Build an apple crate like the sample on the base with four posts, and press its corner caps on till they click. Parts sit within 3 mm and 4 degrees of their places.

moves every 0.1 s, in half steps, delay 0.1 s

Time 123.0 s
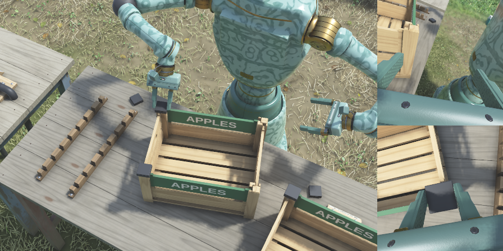C555 R476838505489583446402499518042e440798593 L603834497415532542541490591110e687834534

R500512503
R500500503
R500498503
hold
hold
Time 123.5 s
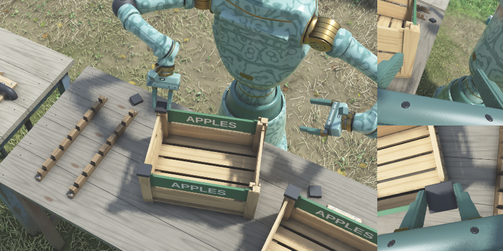C555 R476838505490584447402500518042e440798593 L603834496415532542540489591110e687834533

hold
R500496503501500499509
hold
R500490503
R501486501500500500509
R501486501500500500509
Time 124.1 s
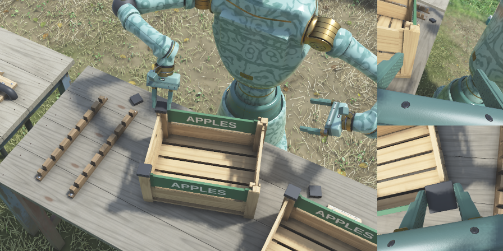C555 R476838505491585448402500518043e440797593 L603834496415532542540489591110e687834533

hold
hold
hold
R499500501500500500521
hold
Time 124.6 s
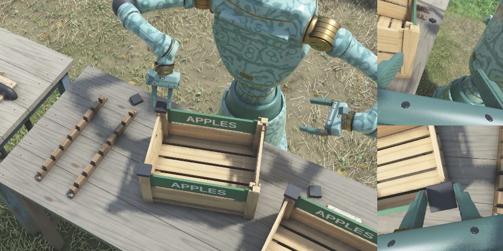C555 R476836505491585448402500518043e440797593 L603834496415532542540489591110e687834533

R501500501
hold
R500494503
R496474507499496501500
R490456515497490500500
R474468539496480498500
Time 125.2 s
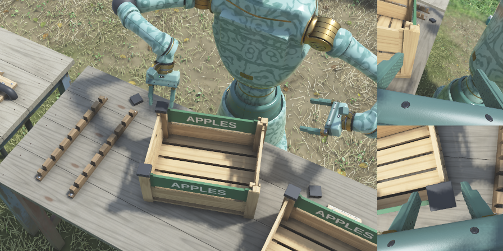C555 R476834506491585448401500517064e440796594 L603834496415532542540489591110e687834533

R460492560496472498500
R455516565496466498500
R459532561494464497503
R460548563494464497500
R457558568494466497500
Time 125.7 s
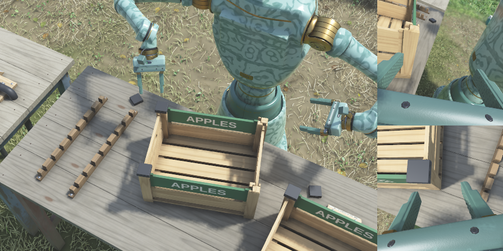C555 R466833520506582443400501491066e436800617 L603834497415532542540490591110e687834533

R456564570494468497500
R456568570496470498500
R457570568496472498500
R457572568496472498500
R457572568496472498500
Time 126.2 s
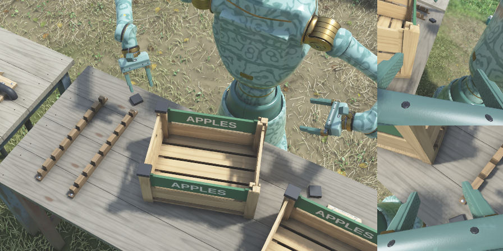C555 R453851538524579444408501462067e440804642 L603834496415532542540490591110e687834534

R459568564496474498500
R466558554496478498500
R474544542497484500500
R485522522
R496508507500498500500
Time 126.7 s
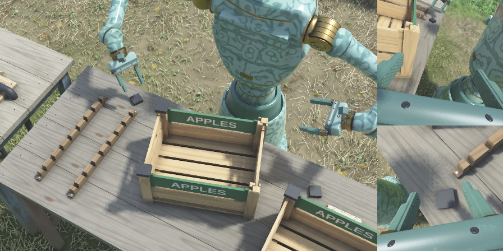C555 R443868554536577447418500443067e442804649 L603834497415532542540490591110e687834533

hold
hold
hold
hold
R504518496500502500500
R509540492500506500500
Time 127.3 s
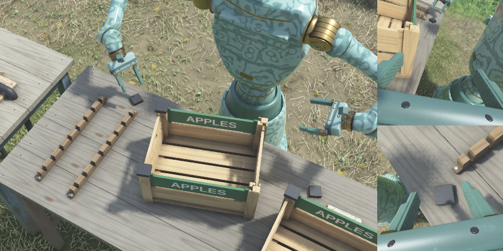C555 R442869555537577447418500443067e442804649 L603834497415532542540490591110e687834533

R510560488500508500500
R510570488500508500500
R504560493500506500500
R503542500
R501520501
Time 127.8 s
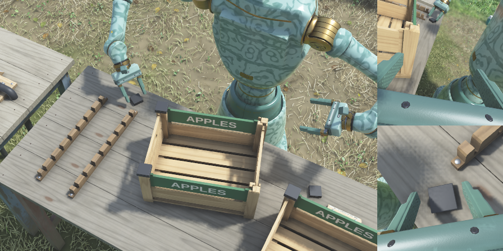C555 R444885552534576445415500448067e441808643 L603834496415532542540489591110e687834533

hold
hold
hold
R500498500500500500460
R500498500500500500460
